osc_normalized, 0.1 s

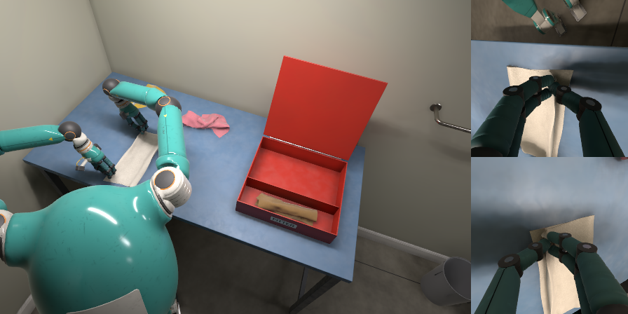R 567 -185 32, -25 -30 -92, -59 -71 39, 0, tips 0 -7 146, 12 5 148, -12 4 148. L 364 -23 32, -26 -31 -91, 59 70 -40, 0, tips 0 7 146, 12 -2 147, -12 -3 147. Base. Camera -411 -204 1053, 55 -26 -79, -35 -94 7

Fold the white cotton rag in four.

[-0.009, -0.034, 0.094, 0.055, -0.045, -0.001, 1.00, 0.000, 0.000, 0.000, 0.000, 0.000, 0.000, 0.000, 0.000, 0.000, -0.011, -0.034, 0.095, 0.050, -0.046, -0.001, 1.00, 0.000, 0.000, 0.000, 0.000, 0.000, 0.000, 0.000, 0.000, 0.000, 0.000, 0.000, 0.000]
